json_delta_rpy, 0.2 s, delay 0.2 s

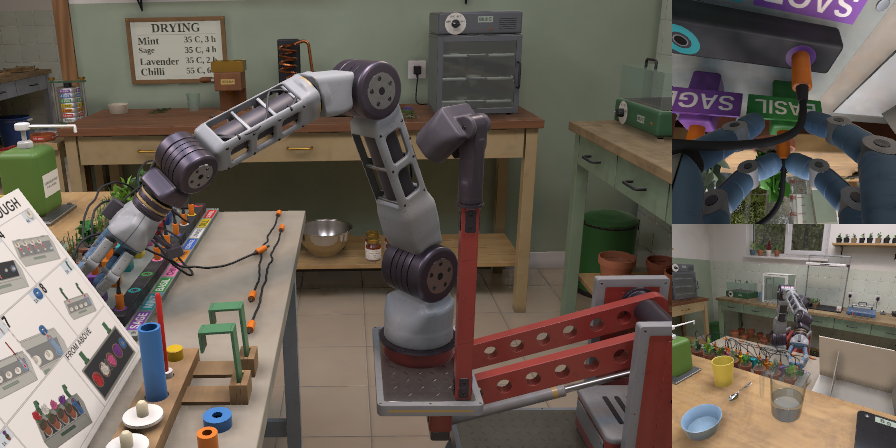R 872 365 885, 66 15 -73, -23 97 0, 30, tips 18 -23 146, 18 23 146, -18 8 143, -18 -10 143. Base. Camera 437 1382 1295, 3 -95 -30, -100 -2 -2

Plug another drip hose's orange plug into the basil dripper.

{"arm": {"position": {"x": 0.0, "y": 0.0, "z": 15.3}}}
